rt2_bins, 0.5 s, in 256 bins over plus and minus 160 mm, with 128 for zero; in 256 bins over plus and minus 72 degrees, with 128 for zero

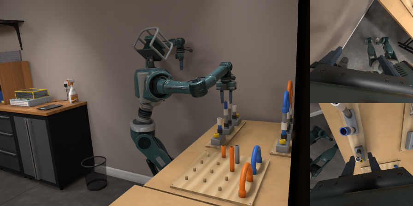R 432 -315 235, 0 0 -100, 77 -63 0, 38. L 302 269 412, 0 -1 -100, -27 -96 1, 110. Base. Camera -176 -1790 585, 11 97 -21, 99 -13 -8

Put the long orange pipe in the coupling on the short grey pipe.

0 98 42 115 127 128 128 166 128 128 128 128 128 128 0 128 128 128
